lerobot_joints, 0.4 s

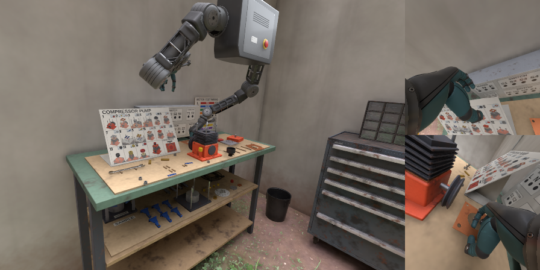R joints 21 25 -72 75 62 -31 -46, 337 -21 42, -2 0 -100, 18 98 0, 11, tips 18 28 107, 21 63 109, 6 45 63, -10 42 56. L joints 13 40 -40 139 5 -105 69, 396 179 393, 0 0 -100, -94 -35 0, 58, tips 15 -10 125, 23 -83 125, 6 -83 126, -10 -40 66. Torso joints 699. Base. Camera -636 908 425, 68 -70 -24, -70 -71 6
{"right_j1.pos": 20.5, "right_j2.pos": 25.2, "right_j3.pos": -71.9, "right_j4.pos": 74.9, "right_j5.pos": 62.1, "right_j6.pos": -31.1, "right_j7.pos": -46.4, "right_grip.pos": 11, "right_thumb_x.pos": 17.6, "right_thumb_y.pos": 28.1, "right_thumb_z.pos": 107.0, "right_index_x.pos": 20.9, "right_index_y.pos": 62.8, "right_index_z.pos": 108.8, "right_middle_x.pos": 6.0, "right_middle_y.pos": 44.5, "right_middle_z.pos": 63.2, "right_ring_x.pos": -9.9, "right_ring_y.pos": 42.3, "right_ring_z.pos": 55.9, "left_j1.pos": 13.3, "left_j2.pos": 39.6, "left_j3.pos": -40.1, "left_j4.pos": 138.8, "left_j5.pos": 5.2, "left_j6.pos": -105.3, "left_j7.pos": 69.3, "left_grip.pos": 60, "left_thumb_x.pos": 15.1, "left_thumb_y.pos": -10.2, "left_thumb_z.pos": 124.6, "left_index_x.pos": 23.4, "left_index_y.pos": -83.2, "left_index_z.pos": 125.4, "left_middle_x.pos": 5.9, "left_middle_y.pos": -83.3, "left_middle_z.pos": 125.5, "left_ring_x.pos": -10.2, "left_ring_y.pos": -40.4, "left_ring_z.pos": 66.0, "t1.pos": 699.0, "forward.pos": 0.0, "left.pos": 0.0, "turn_left.pos": 0.0}

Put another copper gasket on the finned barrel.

{"right_j1.pos": 20.5, "right_j2.pos": 26.7, "right_j3.pos": -71.5, "right_j4.pos": 78.4, "right_j5.pos": 60.3, "right_j6.pos": -32.5, "right_j7.pos": -43.7, "right_grip.pos": 0, "right_thumb_x.pos": 17.9, "right_thumb_y.pos": 37.5, "right_thumb_z.pos": 102.0, "right_index_x.pos": 20.3, "right_index_y.pos": 49.9, "right_index_z.pos": 101.2, "right_middle_x.pos": 6.1, "right_middle_y.pos": 44.6, "right_middle_z.pos": 63.2, "right_ring_x.pos": -9.9, "right_ring_y.pos": 42.4, "right_ring_z.pos": 55.8, "left_j1.pos": 13.3, "left_j2.pos": 39.6, "left_j3.pos": -40.2, "left_j4.pos": 138.8, "left_j5.pos": 5.1, "left_j6.pos": -105.3, "left_j7.pos": 69.3, "left_grip.pos": 61, "left_thumb_x.pos": 15.2, "left_thumb_y.pos": -9.5, "left_thumb_z.pos": 124.5, "left_index_x.pos": 23.9, "left_index_y.pos": -84.0, "left_index_z.pos": 125.4, "left_middle_x.pos": 5.9, "left_middle_y.pos": -83.4, "left_middle_z.pos": 125.5, "left_ring_x.pos": -10.3, "left_ring_y.pos": -40.9, "left_ring_z.pos": 65.7, "t1.pos": 699.2, "forward.pos": 0.0, "left.pos": 0.2, "turn_left.pos": 0.0}
